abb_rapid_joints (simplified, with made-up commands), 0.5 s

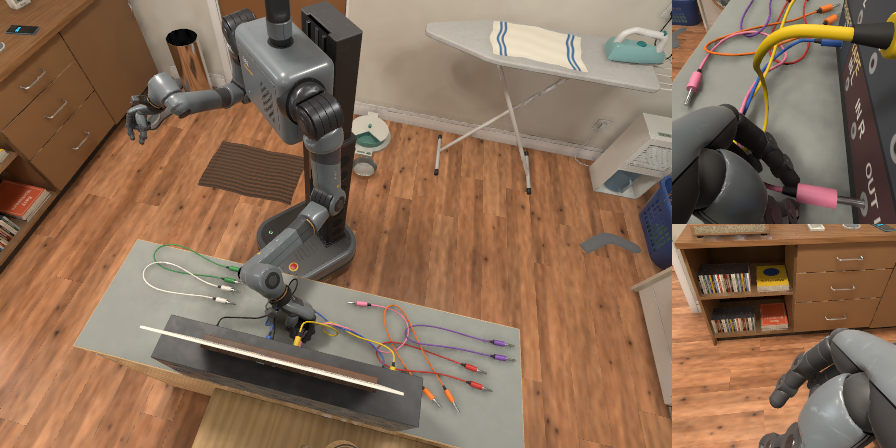R joints -6 21 -19 135 -14 -96 104, 483 -254 169, 46 30 -83, 32 -93 -16, 11, tips 17 27 124, 25 65 125, 6 44 75, -13 40 67. L joints -5 9 20 100 -27 -99 146, 356 574 36, 39 42 -82, 90 -38 23, 0, tips 14 -37 121, 25 -60 124, 6 -45 63, -14 -43 56. Torso joints 713. Base. Camera 456 823 1076, -32 -41 -85, -83 56 5
T_ROB_R: MoveAbsJ [-6.0,20.8,-19.4,134.6,-14.4,-96.1,104.0], v10, fine, tool0;
T_ROB_R: g_MoveTo 11.4;
T_ROB_R: Set_thumb [17.1,26.8,123.7];
T_ROB_R: Set_index [25.2,65.4,124.8];
T_ROB_R: Set_middle [5.6,43.9,74.6];
T_ROB_R: Set_ring [-13.1,40.2,66.7];
T_ROB_L: MoveAbsJ [-5.0,9.3,19.7,100.2,-27.1,-99.0,146.5], v10, fine, tool0;
T_ROB_L: g_MoveTo 0.0;
T_ROB_L: Set_thumb [14.3,-37.5,121.5];
T_ROB_L: Set_index [24.7,-60.0,124.0];
T_ROB_L: Set_middle [5.6,-45.0,63.5];
T_ROB_L: Set_ring [-13.5,-42.6,56.3];
Set_torso [713.2];
Set_base [0.0,0.0,0.0];

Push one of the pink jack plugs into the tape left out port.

T_ROB_R: MoveAbsJ [-6.1,20.8,-19.4,134.6,-14.4,-96.0,104.0], v10, fine, tool0;
T_ROB_R: g_MoveTo 11.1;
T_ROB_R: Set_thumb [17.0,26.5,123.8];
T_ROB_R: Set_index [25.4,65.3,124.8];
T_ROB_R: Set_middle [5.6,43.8,74.1];
T_ROB_R: Set_ring [-13.2,40.0,66.6];
T_ROB_L: MoveAbsJ [-5.9,8.8,19.8,101.3,-26.8,-98.3,146.1], v10, fine, tool0;
T_ROB_L: Set_thumb [14.3,-36.4,121.5];
T_ROB_L: Set_index [24.7,-58.1,123.8];
T_ROB_L: Set_middle [5.6,-44.5,63.8];
T_ROB_L: Set_ring [-13.4,-42.5,56.5];
